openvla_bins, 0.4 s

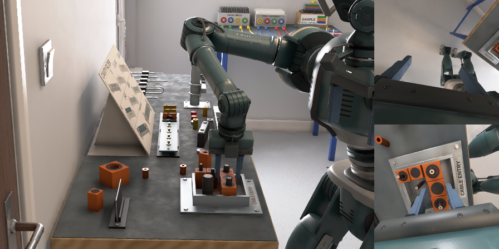R 107 126 1490, -3 85 53, 100 2 3, 43. L 306 5 1046, -3 94 34, -36 -33 87, 110. Base. Camera 696, 3 -94 -34

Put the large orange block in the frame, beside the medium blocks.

84 99 129 121 156 142 119 128 128 128 128 128 128 255 128 128 128
